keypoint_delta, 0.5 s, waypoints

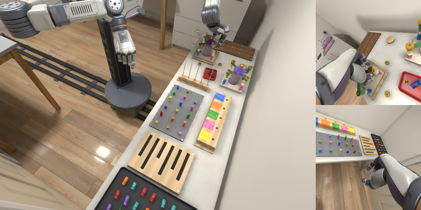R -101 507 588, 0 100 0, 38 0 -92, 17, tips 15 24 125, 15 69 126, 6 43 74, -10 40 66, -22 39 60. L 364 596 859, 0 100 -1, -85 0 -52, 15, tips 15 -26 124, 15 -68 126, 6 -44 74, -10 -40 66, -21 -39 60. Base. Camera 1517, 3 81 58, 100 -4 0

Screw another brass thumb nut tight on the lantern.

R500500500498499505502499497t500500500i500500500m500500500r500499499l500500499 L500502499511501496486501510t500500500i500501500m500500500r500500500l501500499 B499500500
